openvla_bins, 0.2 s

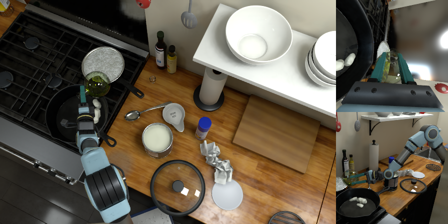R -372 -89 1261, -23 -79 56, 13 -60 -79, 32. Camera 1376, 0 -34 -94

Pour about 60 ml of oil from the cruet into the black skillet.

118 138 137 136 144 109 1
